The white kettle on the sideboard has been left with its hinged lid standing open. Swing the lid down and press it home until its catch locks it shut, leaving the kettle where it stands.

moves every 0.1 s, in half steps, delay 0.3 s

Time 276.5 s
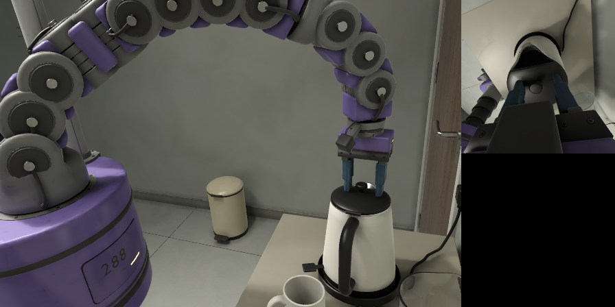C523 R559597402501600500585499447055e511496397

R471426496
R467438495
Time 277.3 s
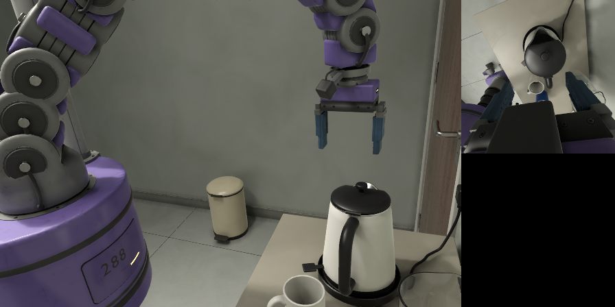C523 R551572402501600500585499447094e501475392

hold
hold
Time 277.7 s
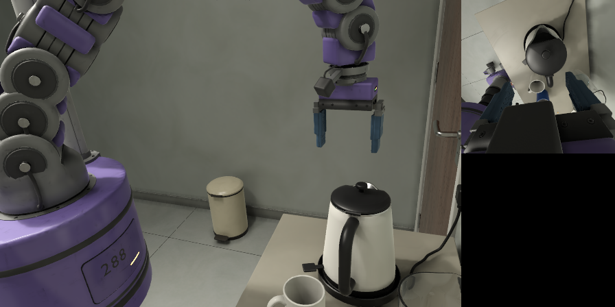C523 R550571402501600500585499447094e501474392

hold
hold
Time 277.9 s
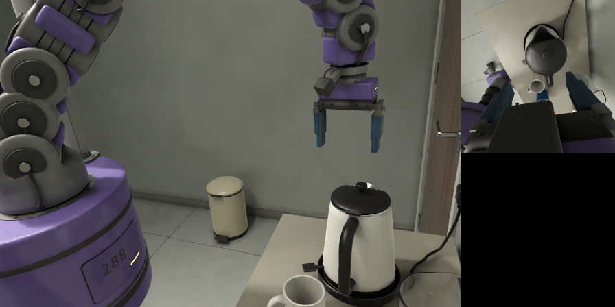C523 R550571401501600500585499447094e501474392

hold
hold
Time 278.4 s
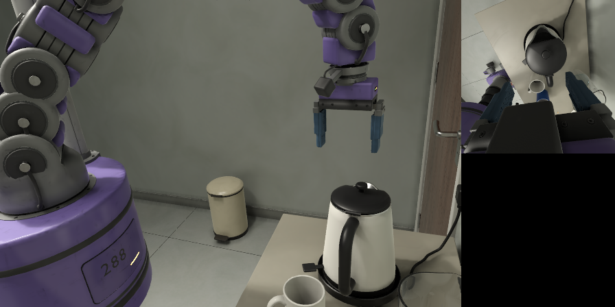C523 R550571402500600500585499447094e501474392

done
